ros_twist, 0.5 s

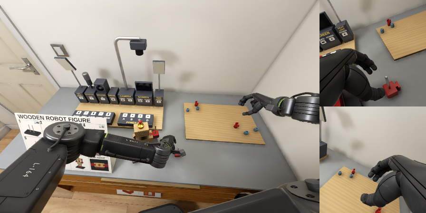R 402 -441 1133, 26 27 -93, 93 -31 17, 35, tips 13 15 104, 20 63 105, 5 63 105, -8 34 55, -18 33 50. L 386 -150 927, -7 -39 -92, -99 16 0, 39, tips 13 -14 104, 20 -65 105, 5 -65 106, -8 -34 56, -18 -33 50. Base. Head -12 48. Camera 130 -19 1541, 65 -14 -74, -21 -98 0

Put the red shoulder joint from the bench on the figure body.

right_twist: {linear: {x: -0.001, y: 0.000, z: 0.000}, angular: {x: 0.00, y: 0.00, z: 0.00}}
right_gripper: {position: 0.035}
right_thumb: {thumb_x: 0.000, thumb_y: 0.000, thumb_z: 0.000}
right_index: {index_x: 0.000, index_y: 0.000, index_z: 0.000}
right_middle: {middle_x: 0.000, middle_y: 0.000, middle_z: 0.000}
right_ring: {ring_x: 0.000, ring_y: 0.000, ring_z: 0.000}
right_little: {little_x: 0.000, little_y: 0.000, little_z: 0.000}
left_twist: {linear: {x: 0.001, y: 0.001, z: -0.014}, angular: {x: 0.00, y: 0.00, z: 0.00}}
left_gripper: {position: 0.039}
left_thumb: {thumb_x: 0.000, thumb_y: 0.000, thumb_z: 0.000}
left_index: {index_x: 0.000, index_y: 0.000, index_z: 0.000}
left_middle: {middle_x: 0.000, middle_y: 0.000, middle_z: 0.000}
left_ring: {ring_x: 0.000, ring_y: 0.000, ring_z: 0.000}
left_little: {little_x: 0.000, little_y: 0.000, little_z: 0.000}
cmd_vel: {linear: {x: 0.000, y: 0.000}, angular: {z: 0.000}}
head: {pan: 0.00, tilt: 0.00}
